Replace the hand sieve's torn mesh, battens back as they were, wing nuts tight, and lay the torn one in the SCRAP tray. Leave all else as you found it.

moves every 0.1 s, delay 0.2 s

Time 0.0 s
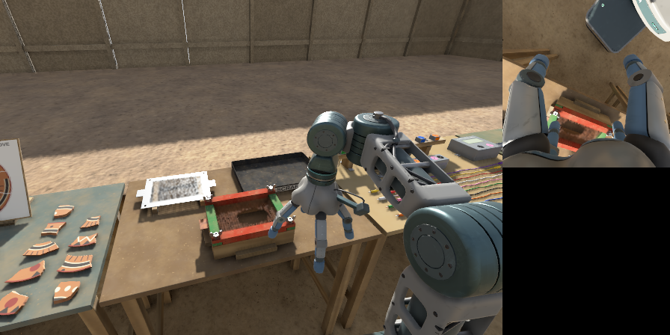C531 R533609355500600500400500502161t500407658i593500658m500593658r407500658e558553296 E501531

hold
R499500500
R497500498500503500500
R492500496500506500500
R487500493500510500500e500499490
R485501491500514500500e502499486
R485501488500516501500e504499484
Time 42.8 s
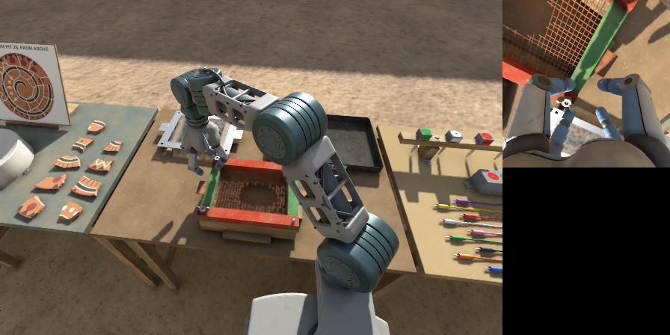C550 R461642375500600500407500537061t500460657i540500657m500540657r456500658e513565326 E509550

R521500488r506500499
R527499499r506500499
R527499511r505500499
R522500521
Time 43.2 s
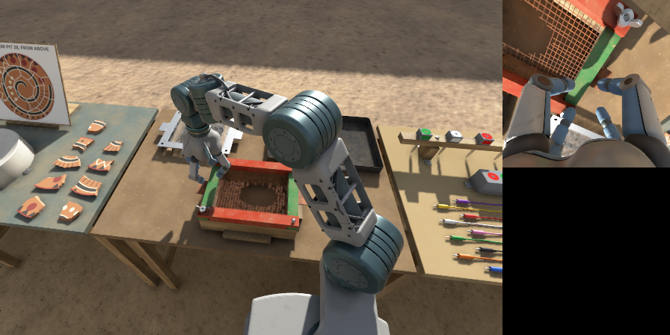C550 R466642368500600501407499536061t500460657i540500657m500540657r462500657e519560321 E509550

R508501525r497500500
R494501523r495500501
R480500513r494500501
R473500503r494500501
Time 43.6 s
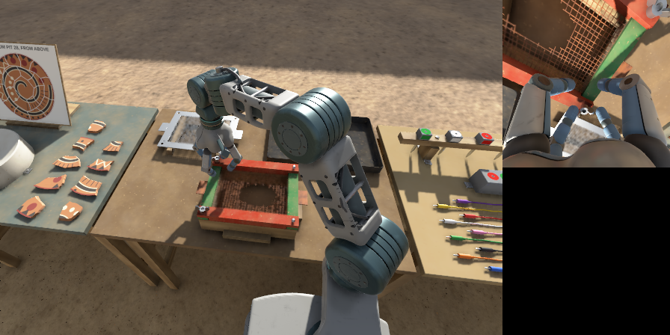C550 R471642376500600500407500537061t500460657i540500657m500540657r466500656e520561324 E509550

R473500490r494500501
R479500481
R492499476500500500500
R504499477r504500500
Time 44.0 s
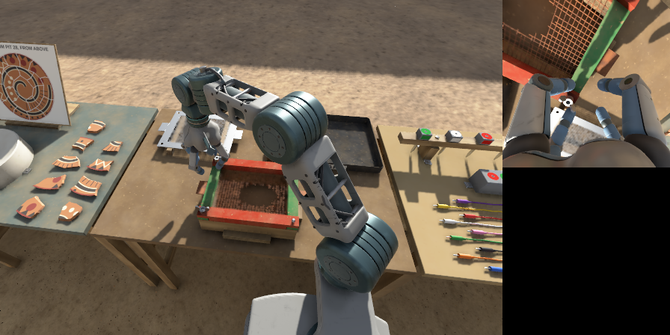C550 R461642375500600500407500537061t500460657i540500657m500540657r456500658e513565327 E509550

R518500485r506500500
R527499496r507500500e523494495
R529499509r507500499
R525500518
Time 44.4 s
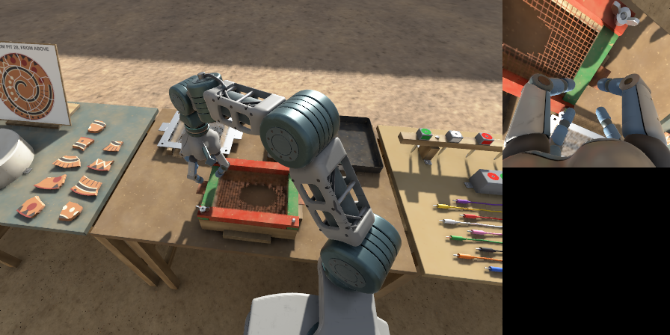C550 R464642368500600501407500537061t500460657i540500657m500540657r458500658e516561322 E509550

R511501524
R498501524r496500501
R483501516r494500501
R474500506r494500502
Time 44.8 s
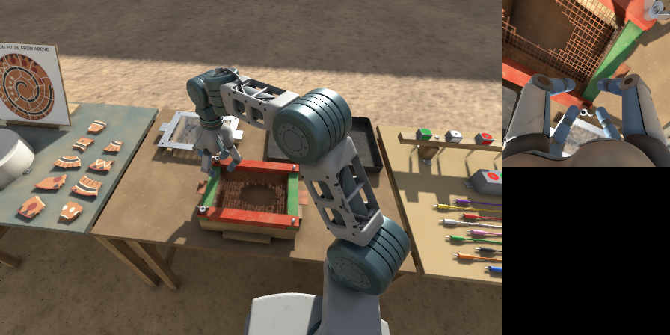C550 R471642375500600500407500537061t500460657i540500657m500540657r466500656e521562324 E509550

R472500493r494500502
R477500483r497500501
R488499476
R500499476r503500499
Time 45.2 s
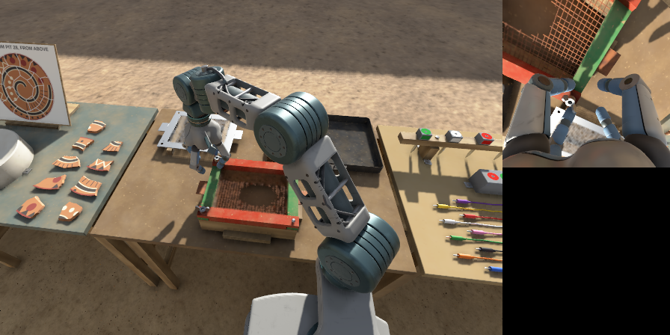C550 R461642375500600500407500538061t500460657i540500657m500540657r456500659e513565326 E509550

R514499483r505500499
R525499493r506500498
R529500506r506500498
R526500515r504500499
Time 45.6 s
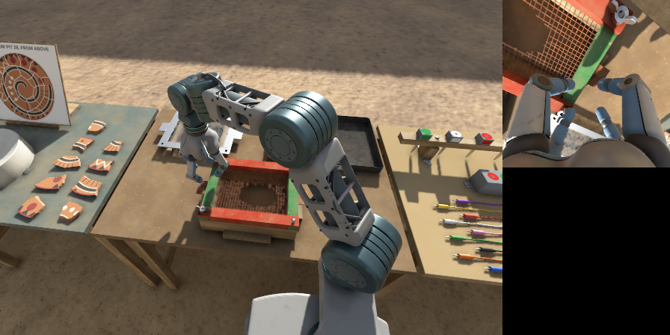C550 R463642368500600501407500537061t500460657i540500657m500540657r457500658e516562322 E509550

R515500523
R502500525r496500501
R487501519500501500500r494500501
R477501509r494500502
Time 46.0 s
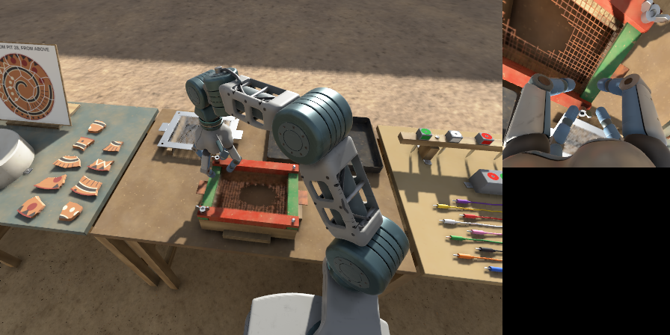C550 R471641375500600500407500537061t500460657i540500657m500540657r466500656e521561323 E509550

R473500496r494500502
R475500486r496500501
R484499478
R496499475
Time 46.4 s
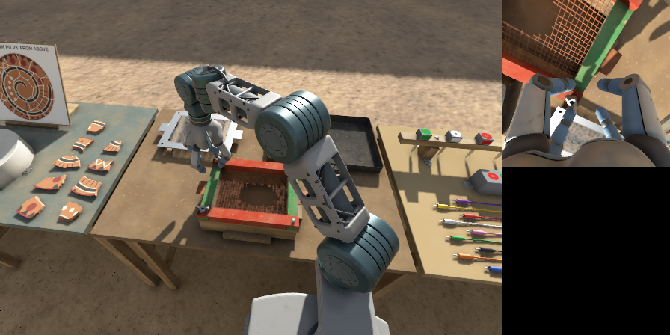C550 R461642376500600500408500538061t500460657i540500657m500540657r456500658e513565326 E509550

R511499480r505500499e516492488
R523499490r507500499
R529500503r507500499
R527500513r506500499
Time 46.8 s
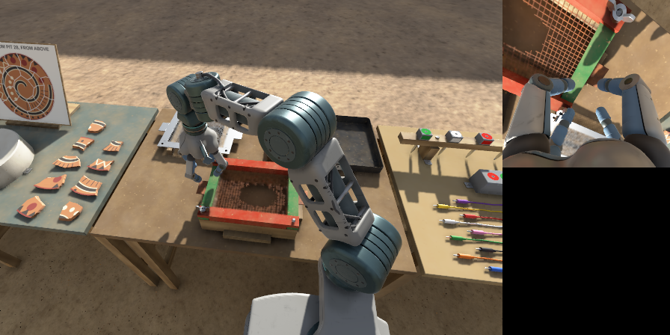C550 R464641368500600501407500537061t500460657i540500657m500540657r457500658e518561321 E509550

R518501521
R507500525r497500501
R490500520r497500501
R482500513t500505500i495500500m500495500r504500501
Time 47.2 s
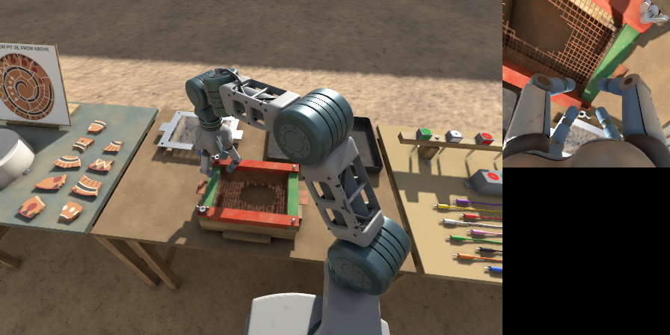C550 R471641374500600500407500538061t500460657i540500657m500540657r464500657e521561323 E509550

R492502512r504500500
R507503514t500505500i495500500m500495500r505500500
R510502511t500504500i495500500m500495500
Rt500503500i496500499m500496499r505500499
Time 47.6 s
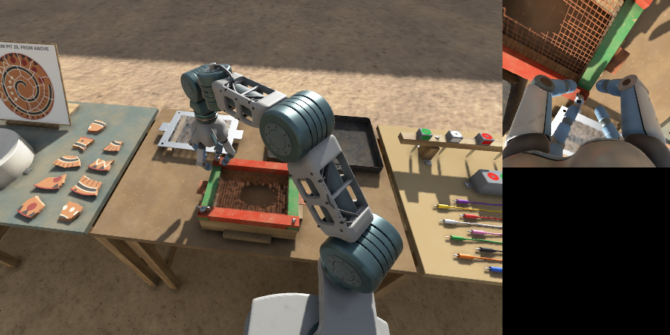C550 R468642381500600500407500538053t500465657i536500657m500536657r466500658e516565328 E509550

Ri498500500m500498500r501500500
R500500499t500503499i496500499m500496499r505500499
Rt500500501i500500501m500500501r499500500
Rt500499500
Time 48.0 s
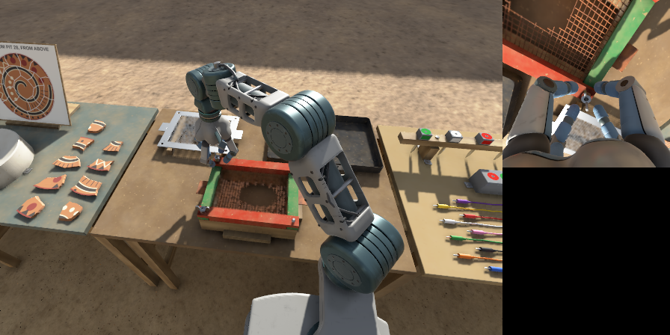C550 R469642382500600500407500538045t500468657i532500657m500532657r469500657e517566329 E509550

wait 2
R500501500500494500500t500502500i497500499m500497499r502500500
R500501500500489500500t500505499i492500497m500492497r507500498
R500501500500491500500t500504501i494500500m500494500r504500501
Rt500504501r503500501
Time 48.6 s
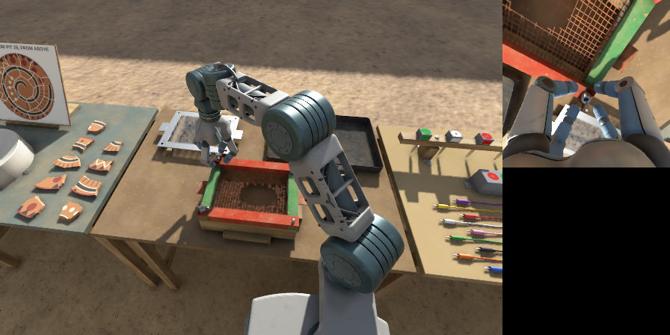C550 R469642382500600500406500535045t500468657i532500658m500532658r469500657e517566329 E509550

Rt500504500i498500501m500498501r503500501
Rt500506499i496500500m500496500r505500500
Rt500506500i495500500m500495500r505500500
Ri495500500m500495500r505500500
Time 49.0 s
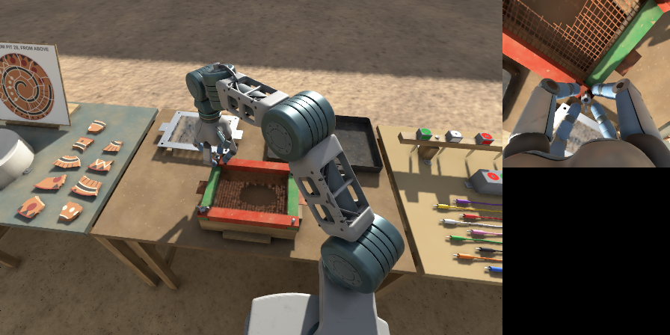C550 R469643382500600500404500527033t500474658i526500657m500526657r474500658e517566329 E509550

Rt500504500i495500500m500495500r505500500
Rt500505500i495500500m500495500r505500500
Rt500505500i495500500m500495500r505500500
Rt500505500i495500500m500495500r505500500
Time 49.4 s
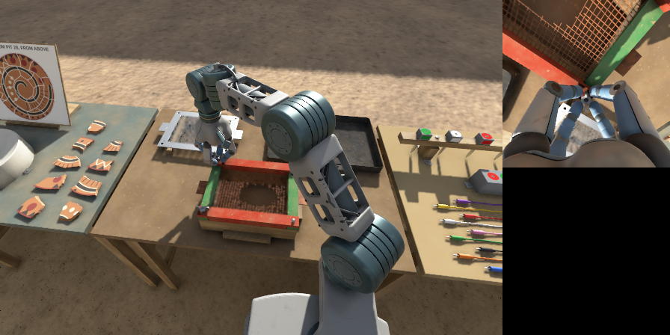C550 R469643382500600500404500527023t500479658i521500657m500521657r479500658e517566329 E509550

Rt500501500i495500500m500498500r503500500
Rt500503498i496500498m500496498r504500498
Rt500506496i492500495m500491495r509500495
Rt500509495i488500493m500487493r513500493
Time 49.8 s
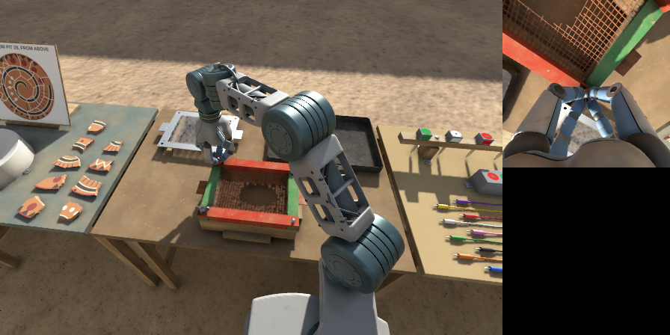C550 R469643382500600500404500527015t500483658i517500658m500517658r483500658e517566329 E509550

Rt500508496
R500498500
R500494500m500489494
R500488499
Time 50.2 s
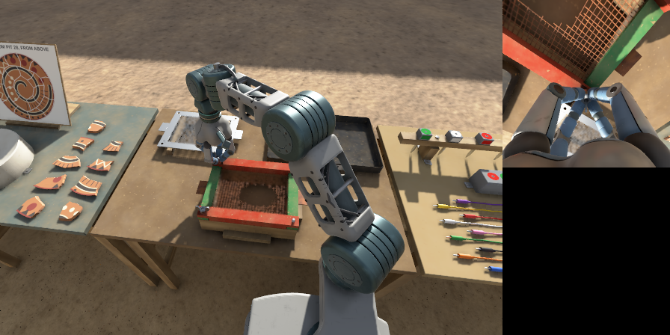C550 R469643382500600500404500527013t500484657i516500657m500516657r484500657e517566329 E509550

R497480496500502500500
R490476490500506500500
R476483476500513500500
R464493462500520500500
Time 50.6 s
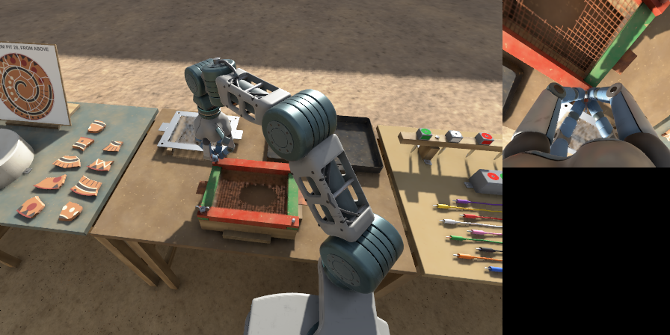C550 R468636381500600500404500530013t500484657i516500657m500516657r484500657e516564327 E509550

R457499454500524500500
R457501453500524500500
R458507455499524500500e478502485
R461516459499522500500e477505488
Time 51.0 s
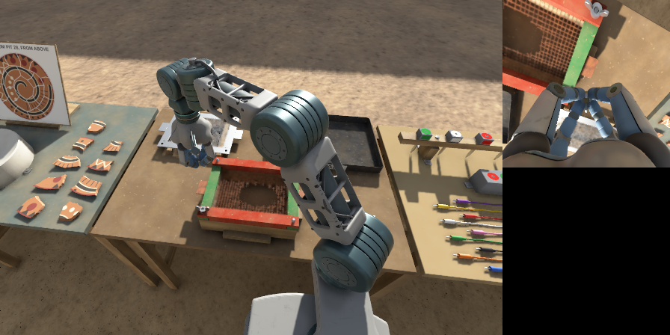C550 R453633365500600501417500556013t500484657i516500657m500516657r484500657e509561320 E509550

R471534470500516500500e480511493
R483549482500510500500e484514499
R494553493
R499547499
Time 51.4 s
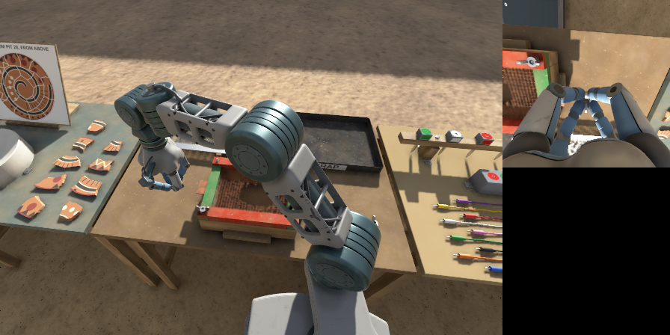C550 R440641351501600500434500575013t500484657i516500657m500516657r484500657e502563316 E509550

R501534500500500501500
R501522500
R500514500
R500511500
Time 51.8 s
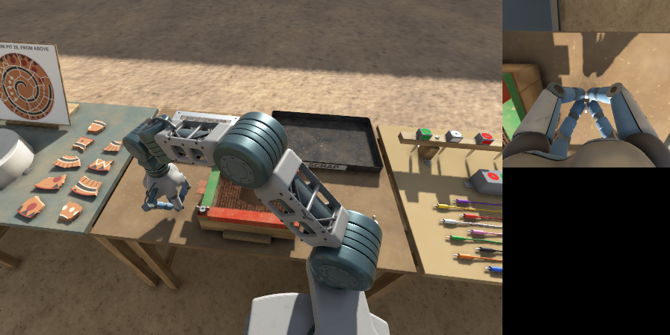C550 R438660349501600500438500578013t500484657i516500657m500516657r484500657e497569317 E509550

hold
hold
hold
R501500500
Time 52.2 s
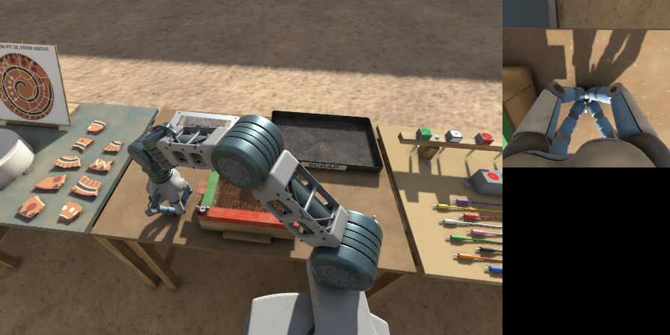C550 R438665349500600500438500578013t500484657i516500657m500516657r484500657e496571318 E509550

Rt500505498i492500496m500491496r509500495
R500500500t500502500i497500499m500497499r503500499
R500501500t500499500i501500500m500501500r499500500
Rt500497500i503500500m500503500r497500500
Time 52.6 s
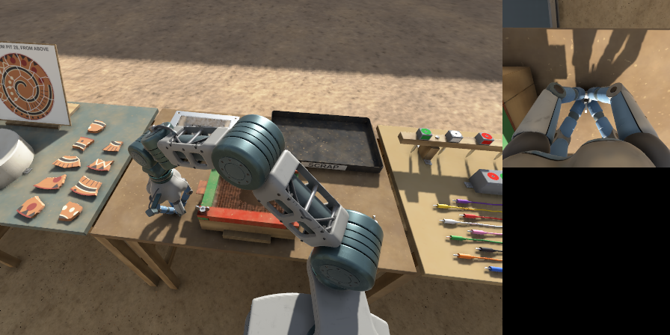C550 R438665349500600500438500578014t500484657i516500657m500516657r483500657e496570318 E509550

Rt500495500i505500500m500505500r495500500
Rt500490500i510500500m500510500r490500500
Rt500489500i511500500m500511500r489500500
Rt500490500i510500500m500510500r490500500
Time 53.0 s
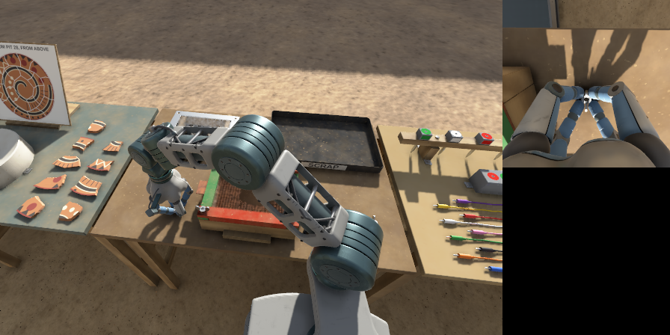C550 R438665349500600500438500578021t500480657i519500657m500520657r481500657e496571318 E509550

R500497500t500490500i511500500m500511500r489500500
R500481500t500482499i520500499m500519499r481500499
R500462500t500489500i512500500m500512500r488500500
R500447500t500496500i505500500m500505500r495500500
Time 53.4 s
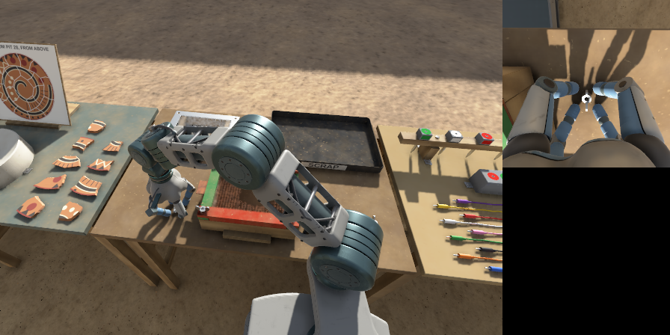C550 R438664349500600500438500578047t500467657i532500657m500532657r468500657e496570318 E509550

R502440499500499500500
R515445492500492500500m500498501
R530457484500483500500
R544476477500475499500
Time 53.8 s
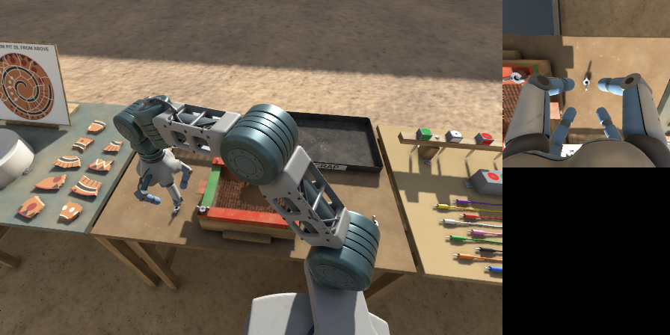C550 R439642348499600500436499577062t500460657i540500657m500541657r460500657e501563315 E509550

R550491474499471499500m500499500
R545499476499474499500
R535500482499480499500
R519501490500489499500
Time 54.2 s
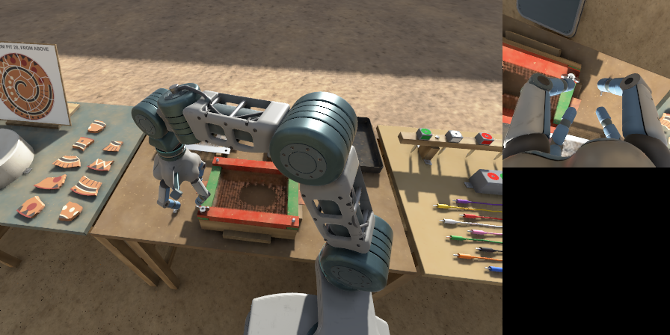C550 R457633339500600500413499549061t500460657i540500657m500540658r460500657e518553308 E509550

R506500496
hold
R500500500499500500500
hold
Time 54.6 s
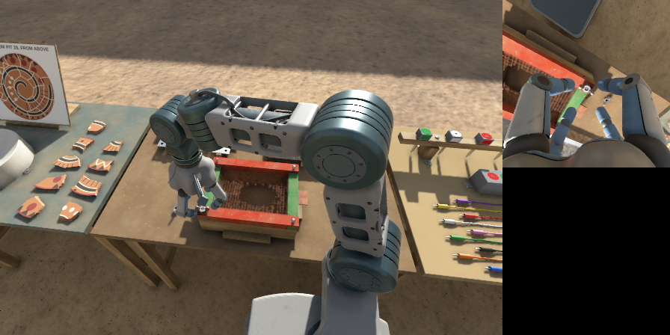C550 R464633335500600501407500537061t500460657i540500657m500540658r460500657e527550304 E509550

hold
hold
R500504483
R501508466
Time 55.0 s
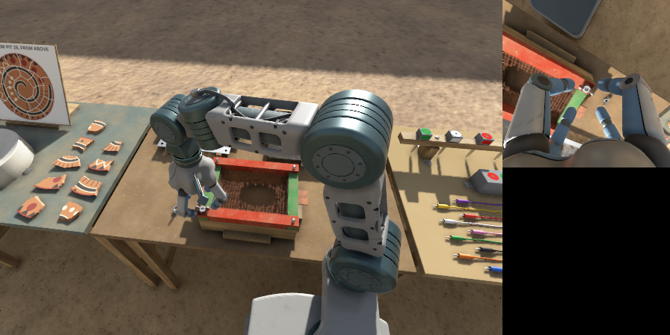C550 R464633335500600500407500537061t500460657i540500657m500540658r460500657e527550305 E509550

R501510462
R501512469
R501517482
R502519495
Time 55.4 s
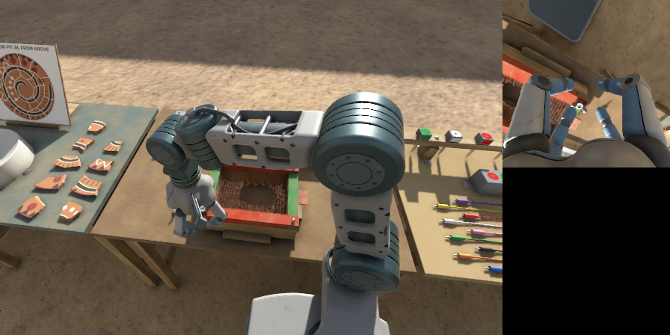C550 R464636323500600500407500537061t500460657i540500657m500540658r460500657e529549301 E509550

R505513514
R507505528
R500500529500500500500
R489500523
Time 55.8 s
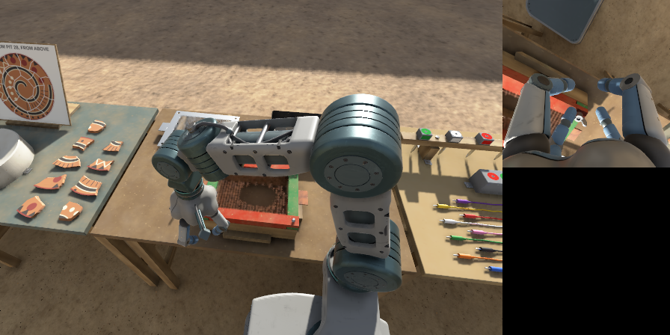C550 R466642324500600500407500537061t500460657i540500657m500540658r462500657e528550301 E509550

R478500510e481510508
R473500498r497500502
R476500486
R481500479
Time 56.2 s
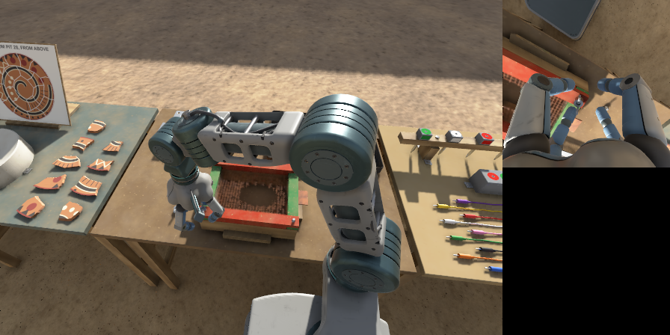C550 R459642330501600500407501537061t500460657i540500657m500540658r459500658e521553305 E509550

R495500476
R510499479r505500499
R522499489r506500498
R528500499r507500498
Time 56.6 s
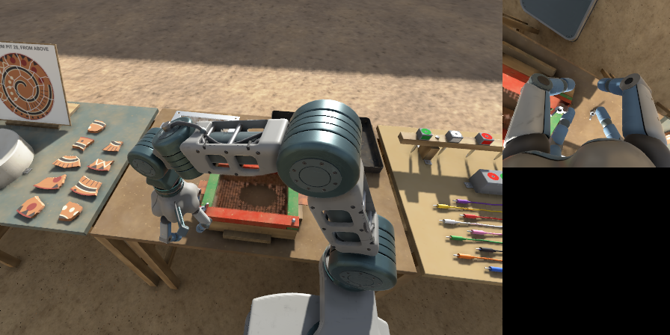C550 R455642323500600500407500537061t500460657i540500657m500540658r456500659e519553303 E509550

R527500511r505500498
R521500521
R507500525r497500501
R493501523r495500502
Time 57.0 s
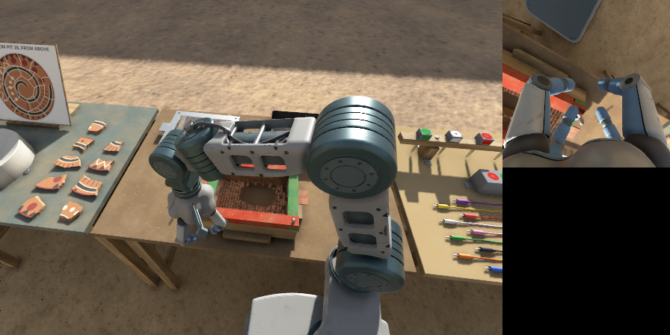C550 R465642324500600501407500536061t500460657i540500657m500540658r466500656e527550301 E509550

R480500513r493500502
R474500502
R474500489r494500501
R479500480
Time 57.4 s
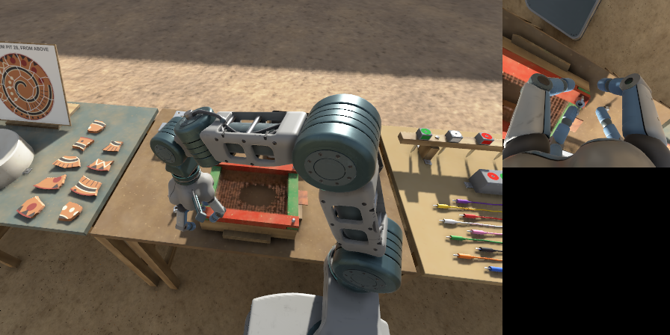C550 R461642331500600500407500537061t500460657i540500657m500540658r462500657e524552304 E509550

R492499476
R505499478r504500499
R519500486r506500499
R527500496r507500499
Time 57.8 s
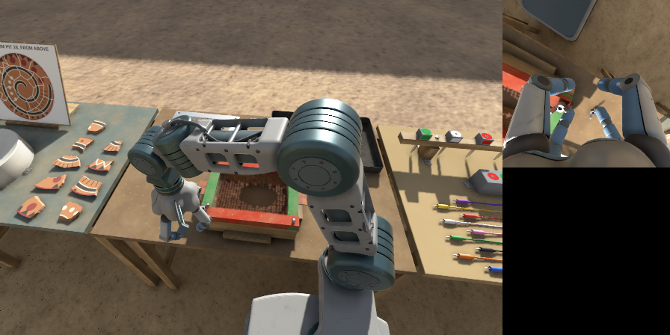C550 R455642323500600500407500537061t500460657i540500657m500540658r454500659e519553303 E509550

R528500509r507500499
R524500518r503500499
R512501524
R498501524r495500501
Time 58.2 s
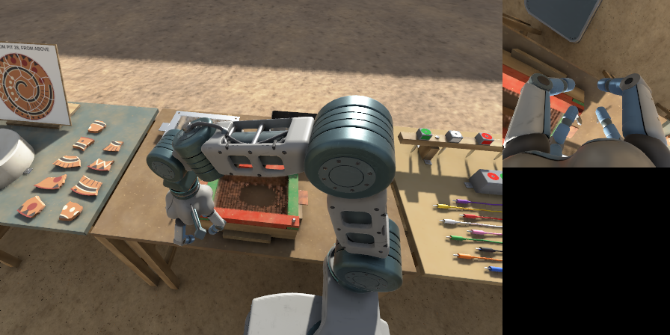C550 R464642323500600501407499536061t500460657i540500657m500540658r466500656e527550301 E509550

R484500517r494500502
R474500506r494500502
R473500493r494500502
R477500483
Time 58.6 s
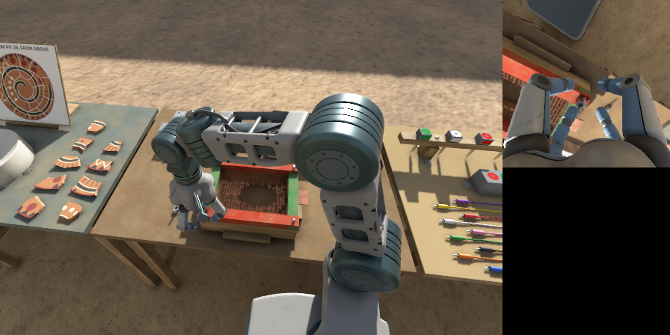C550 R462642331500600500407500537061t500460657i540500657m500540658r463500657e525551304 E509550

R489499477
R502499477r503500499
R516499484r505500499
R525500493r507500498
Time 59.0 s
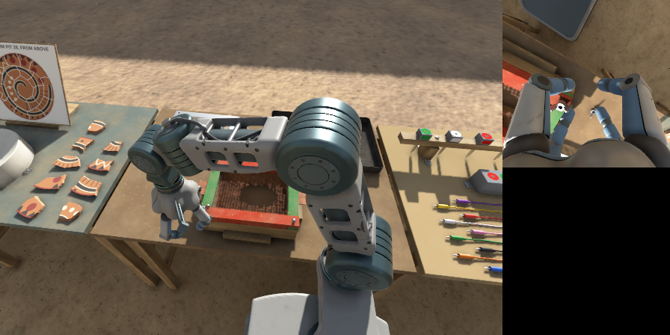C550 R455642324500600500407500537061t500460657i540500657m500540658r455500659e519552303 E509550

R528500505r506500498
R526500515r504500499
R515501523r499500500
R502501525r496500501
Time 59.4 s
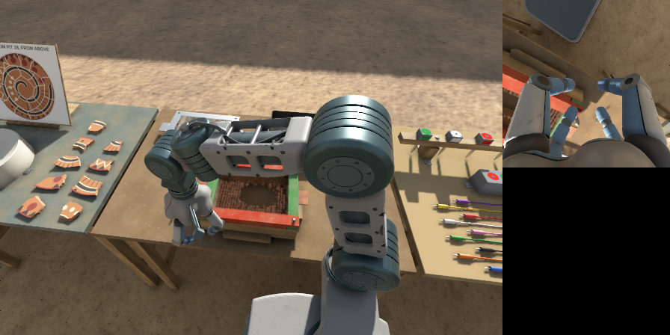C550 R465641324500600501407500536061t500460657i540500657m500540658r466500656e528550301 E509550

R487500519r494500502
R477500509r493500502
R473500496
R475500486r496500501
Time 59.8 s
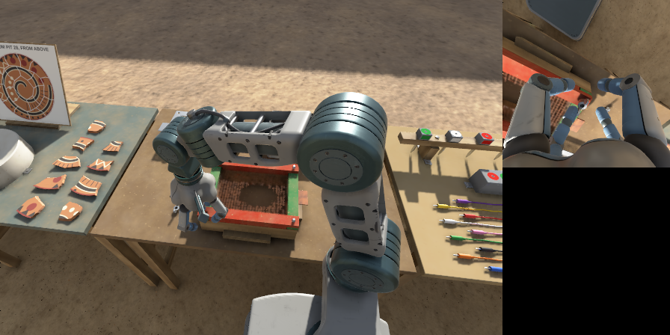C550 R462642331500600500407500537061t500460657i540500657m500540658r463500657e526551304 E509550

R485499478e493503494
R497499476r502500500
R513500481r505500499
R522500490r507500499
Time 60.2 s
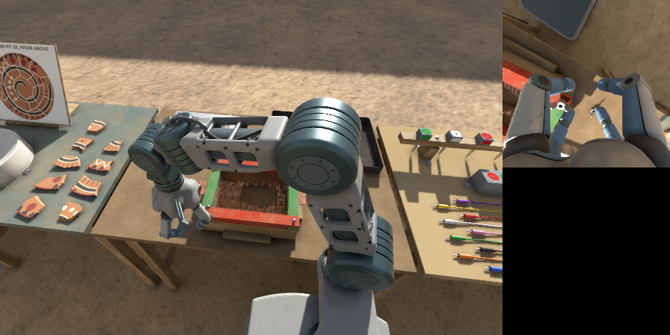C550 R455641325500600500407500537061t500460657i540500657m500540658r454500659e519553303 E509550

R528500502r507500499
R528500513r505500499
R519500522
R506500525
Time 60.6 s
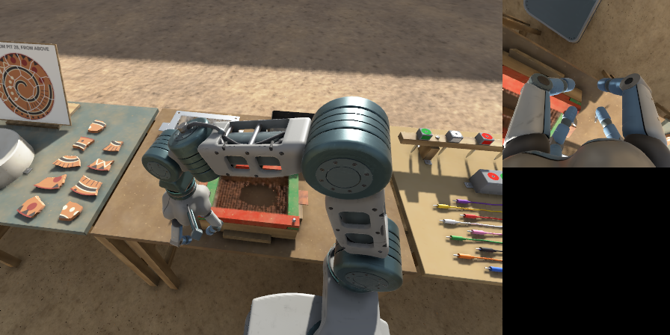C550 R463641322500600501407500536061t500460657i540500657m500540658r464500657e526551301 E509550

R490500519r497500501
R482500514t500504501i496500501m500495500r504500501
R492502513
R506503514t500504500i496500500m500495500r505500500
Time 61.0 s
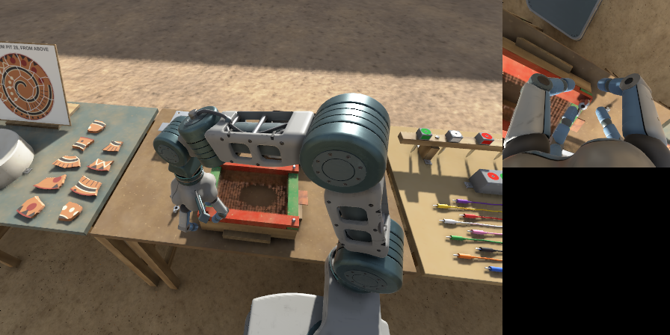C550 R462641331500600500407500537059t500461657i539500657m500539658r463500658e524552305 E509550

R510502510t500505500i494500500m500495500
Rt500504499i495500499m500495499r505500499
Rt500503500i497500500m500498500r501500500
Rt500503499i496500498m500495498r505500498
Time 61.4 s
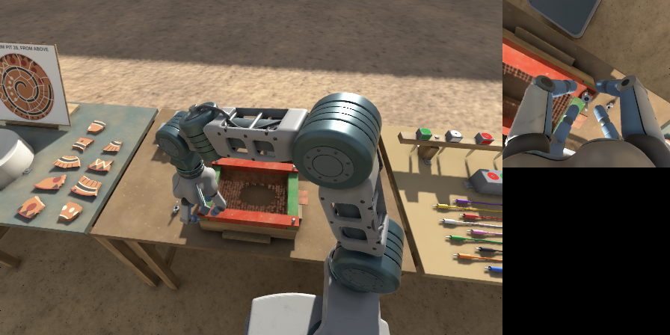C550 R464642335500600500407500537049t500466658i534500658m500533658r467500658e525552306 E509550

Rt500501500i499500500m500501500r499500500
Rm500501500
Ri501500501m500502501
hold
R500501500t500504500i496500500m500496500r504500500
hold
R500501499t500504500i495500500m500495500r505500500
